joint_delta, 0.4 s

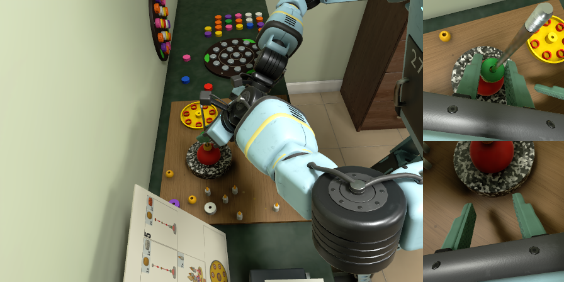R joints 83 44 -92 112 -139 42 38, 501 -91 888, 49 48 -73, 71 -71 1, 48. L joints 104 18 -105 94 45 -50 -112, 577 -28 952, 59 -34 -73, -50 -87 0, 29. Torso joints 475. Base. Camera 498 485 1535, 8 -64 -77, -100 -3 -8

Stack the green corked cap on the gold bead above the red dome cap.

L469493490479467516510515 B500500500
